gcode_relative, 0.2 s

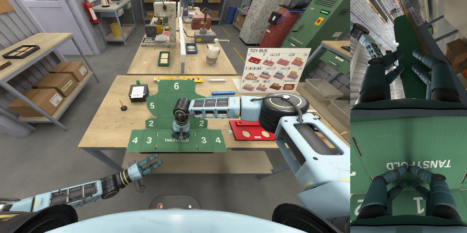R 448 -30 868, 0 0 -100, 4 100 0, 8, tips 18 -12 132, 19 12 131, -19 12 131, -19 -11 131. L 310 84 884, 50 -86 2, 41 21 -89, 16, tips 19 16 131, 19 -16 131, -19 -16 131, -19 16 131. Base. Head 0 52. Camera 126 2 1443, 62 0 -78, 0 -100 0

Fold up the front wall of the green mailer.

T1 G91 G1 X-0.5 Y0.3 Z-4.0 A0.0 B0.0 C0.0 S12.9
T1 M100 (thumb) 1.2 0.7 -0.4
T2 G91 G1 X-3.2 Y0.9 Z-9.2 A-0.4 B-8.1 C0.2 S15.9
